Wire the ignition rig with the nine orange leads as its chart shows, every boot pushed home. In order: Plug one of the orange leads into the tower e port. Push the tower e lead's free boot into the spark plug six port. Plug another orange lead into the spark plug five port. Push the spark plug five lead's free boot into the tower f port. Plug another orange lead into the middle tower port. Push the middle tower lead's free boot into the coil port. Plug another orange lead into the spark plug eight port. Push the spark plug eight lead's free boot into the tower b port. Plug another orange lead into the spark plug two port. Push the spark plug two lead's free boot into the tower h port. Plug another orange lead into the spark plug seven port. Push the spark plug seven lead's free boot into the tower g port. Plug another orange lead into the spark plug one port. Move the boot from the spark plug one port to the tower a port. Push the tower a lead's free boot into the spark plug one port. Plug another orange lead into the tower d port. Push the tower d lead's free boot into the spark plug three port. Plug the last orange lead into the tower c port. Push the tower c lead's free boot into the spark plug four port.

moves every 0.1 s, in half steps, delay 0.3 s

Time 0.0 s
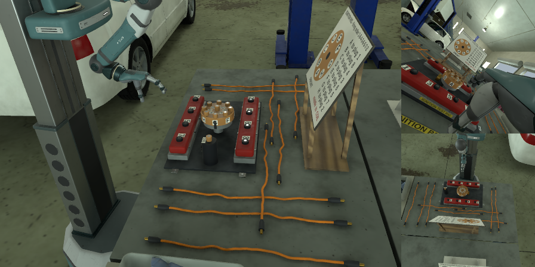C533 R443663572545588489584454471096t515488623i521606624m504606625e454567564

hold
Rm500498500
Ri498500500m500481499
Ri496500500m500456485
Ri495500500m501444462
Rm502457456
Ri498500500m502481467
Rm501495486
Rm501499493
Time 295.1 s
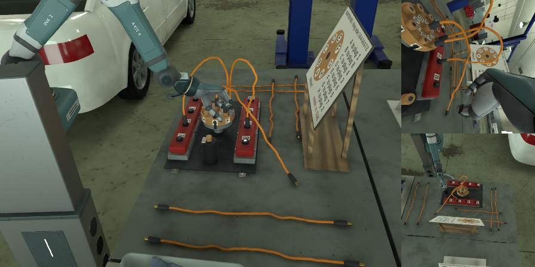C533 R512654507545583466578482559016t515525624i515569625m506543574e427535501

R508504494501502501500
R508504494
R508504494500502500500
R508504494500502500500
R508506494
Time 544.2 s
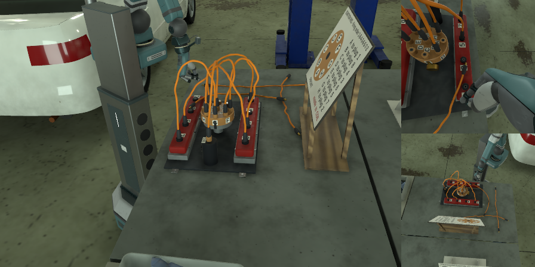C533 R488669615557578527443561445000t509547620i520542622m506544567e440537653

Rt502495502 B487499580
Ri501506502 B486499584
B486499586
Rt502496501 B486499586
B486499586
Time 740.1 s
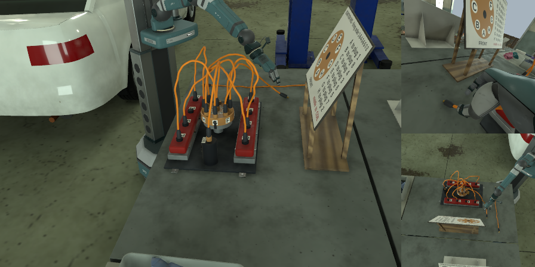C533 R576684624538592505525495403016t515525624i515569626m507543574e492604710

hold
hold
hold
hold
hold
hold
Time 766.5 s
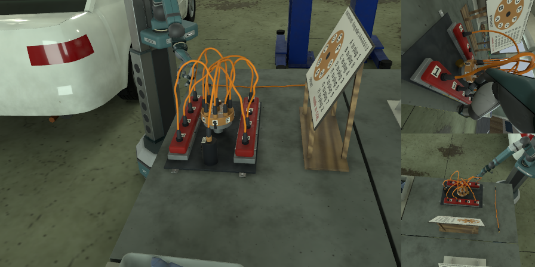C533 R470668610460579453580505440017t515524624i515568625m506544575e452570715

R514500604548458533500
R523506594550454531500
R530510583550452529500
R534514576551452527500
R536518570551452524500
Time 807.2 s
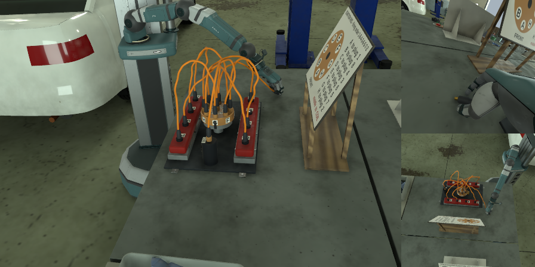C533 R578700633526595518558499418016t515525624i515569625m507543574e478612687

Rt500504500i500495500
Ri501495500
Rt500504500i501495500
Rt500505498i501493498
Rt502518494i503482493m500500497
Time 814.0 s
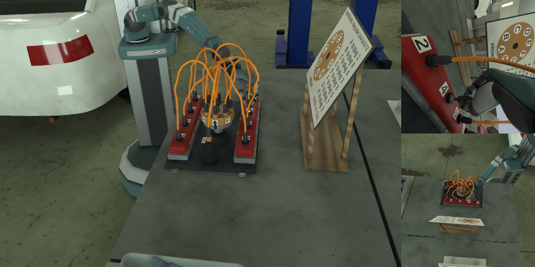C533 R539679571493578438597491478003t514534624i516559625m507545563e460606669

R500506500
R500504500
R501504501
R500506503
R500508500
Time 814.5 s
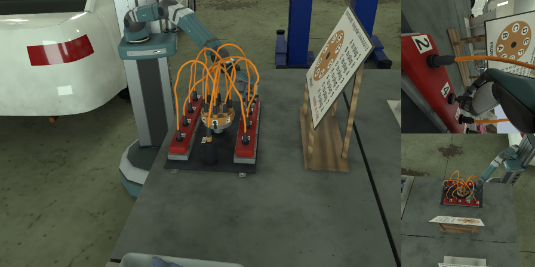C533 R539680570495578437596488477003t514534624i516559625m507545563e460606669

R500510500
hold
R500510500
hold
hold
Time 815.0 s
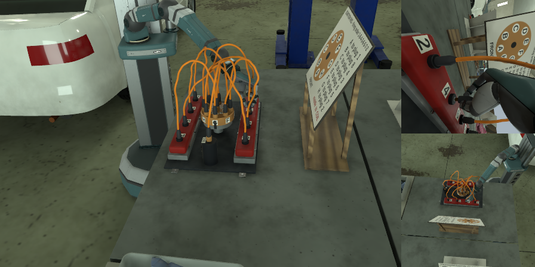C533 R539681571495577437596487477002t513534623i516559625m507545563e460606669

hold
R500506500
R500502500
R500500500
R499496499
R500492500
R500488500
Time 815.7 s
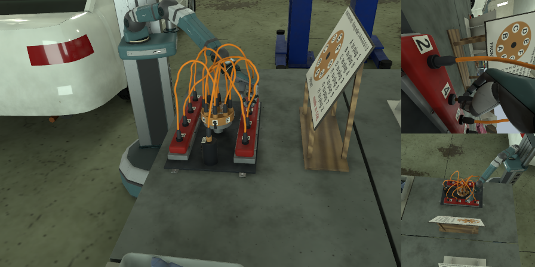C533 R539681571495578437596487477002t513534623i516559625m507545563e460606669

hold
hold
R500498500
hold
hold
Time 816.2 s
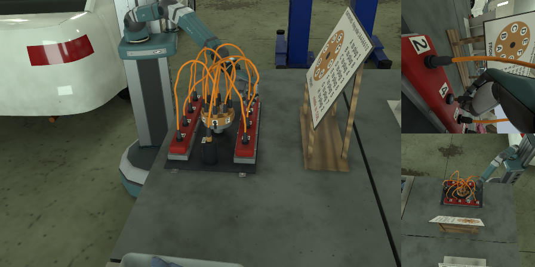C533 R539679571495578437597488477002t513534623i516559625m507545563e460605669

hold
R499500501503500500500
R499500501504500501500
R499502501
R499504501501500501500
R500506500
R500506500
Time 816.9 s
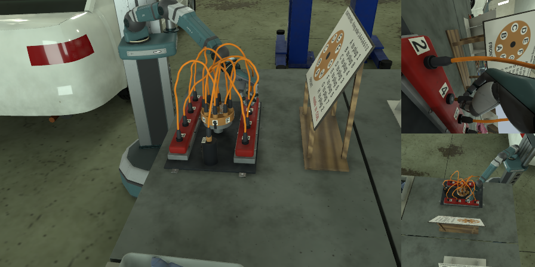C533 R539679571494579439596489476002t513534624i516559625m507545563e460605669

hold
R500504503
R501506501
R500506500
R500506500
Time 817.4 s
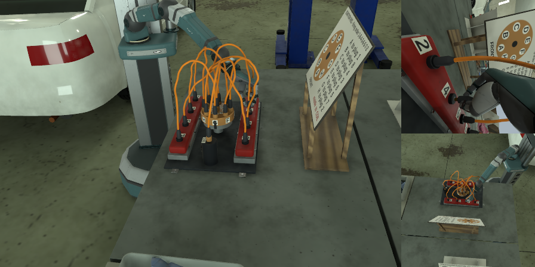C533 R539680571494579439597489476002t513534624i516559625m507545563e460606669

R500508500
hold
hold
hold
R500504497
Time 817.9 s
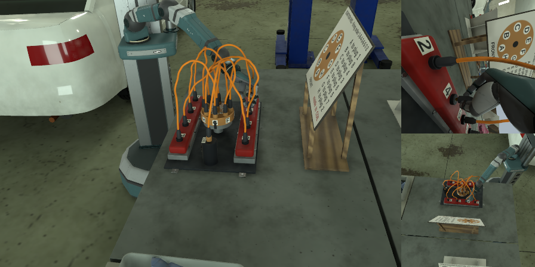C533 R539681571494579439597489476002t513534623i516559625m507545563e460607669

R500506497t505530487i506470485
R500508497t505529488
R500510497i506471486
R499512499t505528488
R499514499
R499514499
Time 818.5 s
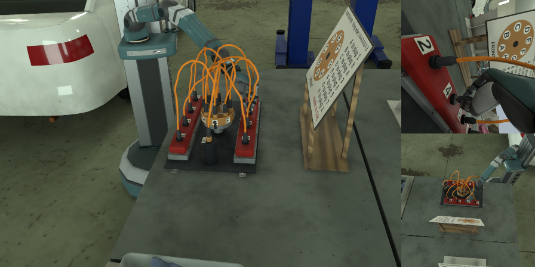C533 R539681571494579439597489476002t513534624i516559625m507545563e460607669

R499516499
R499518499
R499520499t506527489i506472487
hold
R497518497
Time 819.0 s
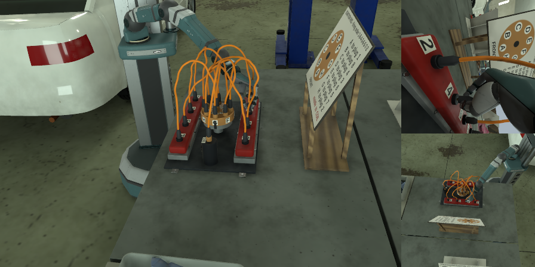C533 R539683571494579438597488476002t513534623i516559625m507545563e461608669

hold
hold
R499520499
hold
R497522497
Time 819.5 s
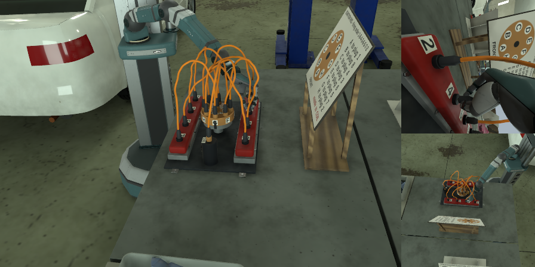C533 R539683571494578438596488476002t512535623i516559625m507545563e461608669

R497522497
hold
hold
hold
hold
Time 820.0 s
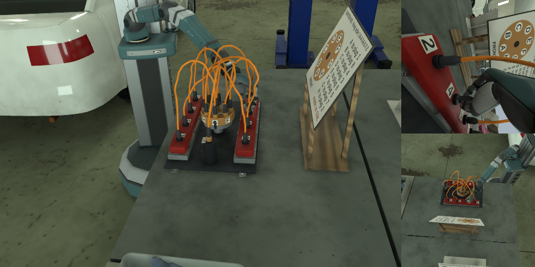C533 R539683571495578438596488477002t512535623i516559625m507545563e461608669

R499506499t505520493i504478491
R497498500t501507498i501492498
Rt500499500i500501500
Rt500497500i500503500
R499498499t500495500i500504500
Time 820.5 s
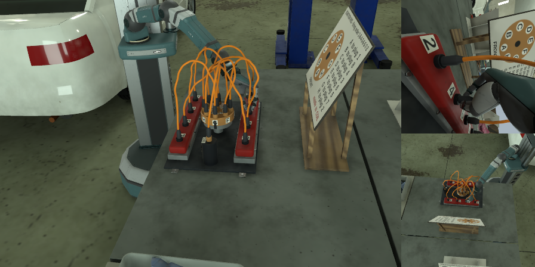C533 R539684571494579439597489476003t513534624i516559626m507545563e461608669

Rt501491500i499507499m500500502
Rt502494500i500507499m500499507
Rt502497501i500504500m499499505
Ri500501500m499497505
Ri500499500m500500502
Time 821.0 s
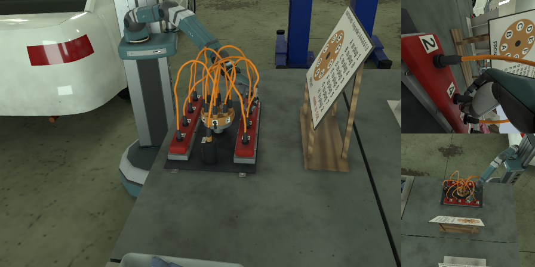C533 R538683571494579439597489476013t513528624i515566625m507545564e460608669

R499500501m500500502
R496496510i500499500m500500502
R494490522m500500502
R488482535500498500500m500500502
R477480544500496503500m500500502
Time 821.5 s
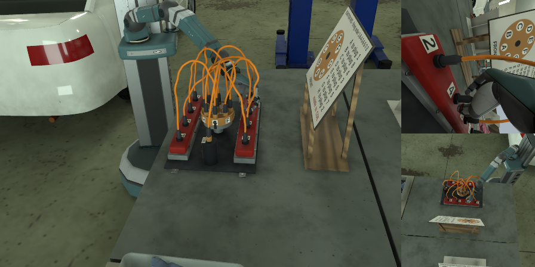C533 R538683572494579439597489476014t515526625i515569625m506543571e460607669

R466478547500496506500m500501502
R460480545500496506500
R457482545500498506500m500501501
R456482543500496506500
R457484545499496507500
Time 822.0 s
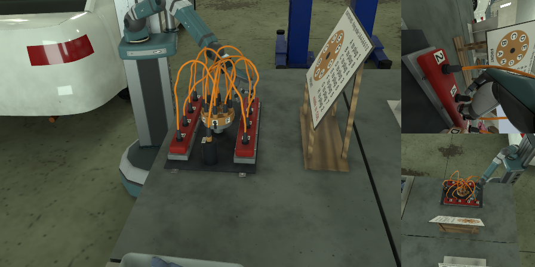C533 R533679581494578438597491479014t515526625i515568625m506543573e458595673

R459484546499496507500
R462488549499496507500
R464488551497494506500
R469490555497492506500
R473492557497492506500
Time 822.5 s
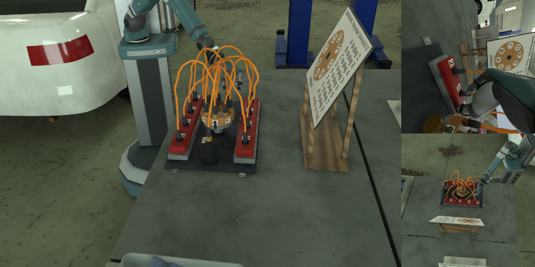C533 R522674593492577437598495482015t515526625i515568625m506543574e452580680

R478494558495490506500
R482496556495490506500
R487498547496492504500
R490500534497494503500
R495502517
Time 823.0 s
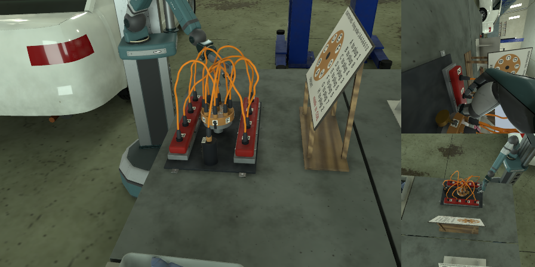C533 R515672609494574433600500491015t515526625i515568625m506543574e446568690

hold
hold
R500500500
hold
hold
R502496513t501488500i500511500
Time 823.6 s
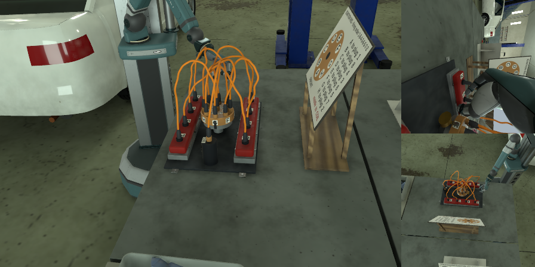C533 R514672614495573432600501494015t515526625i515568625m506543574e446567692

R503490527503498500500
R501482544506498500500t500490500
R502476555510498498500
R504470571514498499500
R506462583517500499500
R505452596521500500500
R504444603524502500500
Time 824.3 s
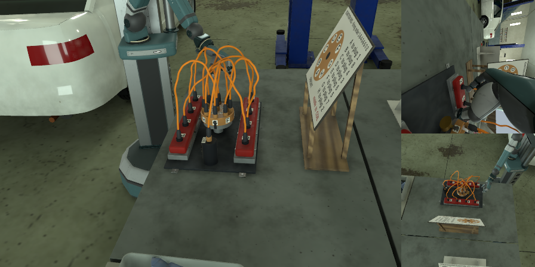C533 R514668624497576435600501495031t515515625i515579625m506544574e442561699

R506440607527502503500
R507440606529502504500
R508442599526504504500
R507446587523504504500
R507454576522504506500
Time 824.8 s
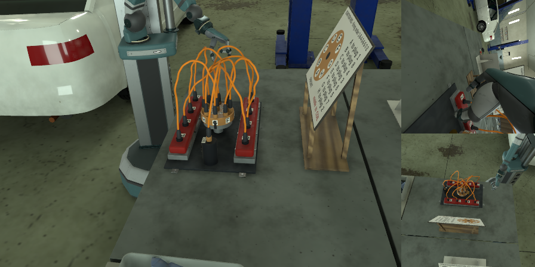C533 R515657647497586450600501495032t515514625i515579625m506544574e434553712

R508462563517504505500
R507472546513502504500
R505480534510502504500
R502490518
hold
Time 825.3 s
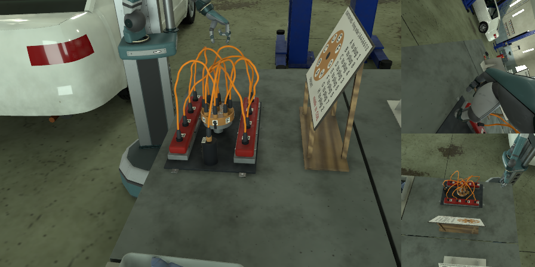C533 R516644669492594468600506493032t515514625i515579625m506544574e424549722

hold
hold
hold
hold
hold
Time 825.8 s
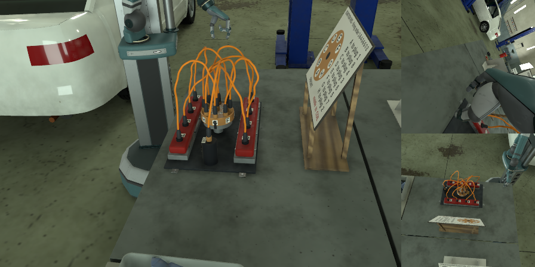C533 R517642673490595471599508493032t515514625i515579625m506544574e423549723

hold
hold
hold
hold
hold
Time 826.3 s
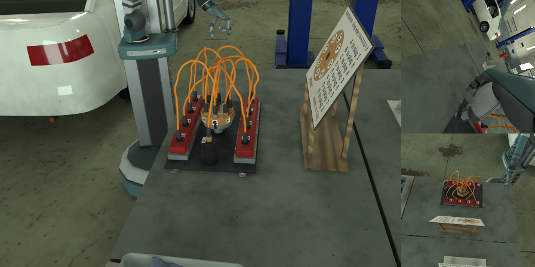C533 R517642673490595471599508493032t515514625i515579625m506544574e423549723

done
